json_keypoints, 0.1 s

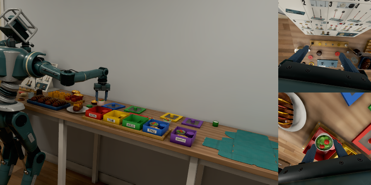R 283 -598 119, 1 0 -100, 75 -66 0, 57. L 498 421 279, 1 0 -100, -18 -98 0, 102. Base. Camera -1137 -1496 585, 90 38 -23, 41 -91 10
{"right": {"points": [281.9, -598.1, 238.9, 253.7, -572.4, 118.8, 311.4, -622.7, 118.9]}, "left": {"points": [497.5, 421.1, 399.1, 487.3, 361.0, 279.1, 509.0, 481.0, 279.1]}, "base": [0.0, 0.0, 0.000]}

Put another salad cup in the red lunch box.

{"right": {"points": [275.6, -595.9, 235.9, 248.8, -571.1, 115.8, 303.6, -619.7, 115.9]}, "left": {"points": [497.4, 421.5, 399.0, 487.1, 361.4, 279.1, 508.9, 481.4, 279.0]}}
